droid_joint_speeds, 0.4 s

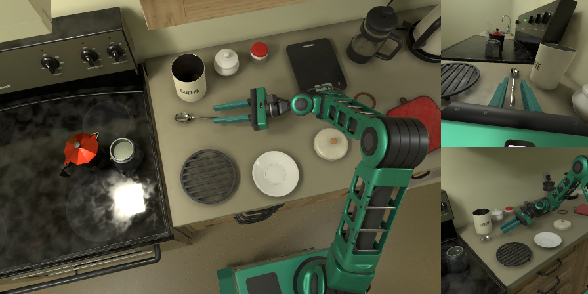R joints 21 38 11 110 -69 13 120, 853 148 35, 21 93 -30, 98 -22 0, 35. Camera 415 236 1023, 31 -7 -95, -22 -98 0

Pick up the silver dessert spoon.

[-0.02, 0.09, -0.01, 0.03, 0.03, -0.04, -0.11, 0.73]
